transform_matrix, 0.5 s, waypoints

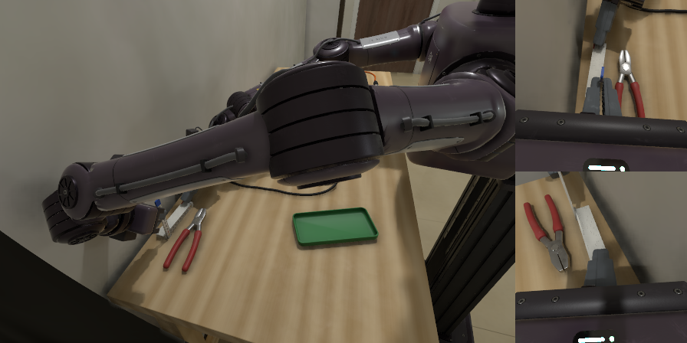R 614 275 828, 18 80 -58, 98 -21 1, 0. L 591 389 888, 12 -68 -72, -99 -11 -6, 3. Base. Camera 208 664 1312, 35 -70 -62, -91 -41 -6
right matrix: 0.116 0.978 0.176 0.614 0.566 -0.211 0.797 0.275 0.816 0.007 -0.578 0.828; gripper: 0.000
left matrix: 0.042 -0.992 0.117 0.591 -0.725 -0.111 -0.679 0.389 0.687 -0.057 -0.724 0.888; gripper: 0.003
base: 0.000 0.000 0.000

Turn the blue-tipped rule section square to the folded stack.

right matrix: 0.130 0.977 0.169 0.611 0.592 -0.213 0.778 0.273 0.796 -0.001 -0.606 0.812
left matrix: 0.047 -0.991 0.127 0.593 -0.731 -0.121 -0.672 0.389 0.681 -0.062 -0.730 0.886; gripper: 0.034
